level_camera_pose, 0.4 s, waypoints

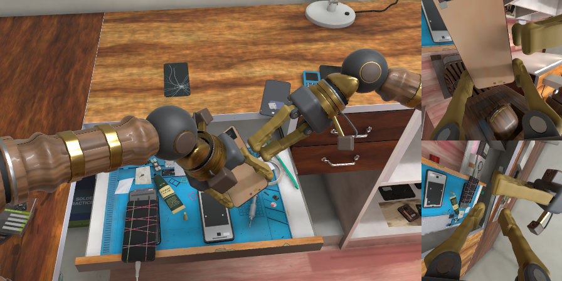R 93 492 446, -77 57 -29, -54 -82 -20, 26. L 60 522 385, 54 82 20, 76 -58 29, 69. Camera 812, 0 73 68, 100 0 0
R523623362423557471446418480026 L515631346554582520576442529069

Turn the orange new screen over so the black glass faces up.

R515630358425559472443420482006 L515631346554582520576442529066
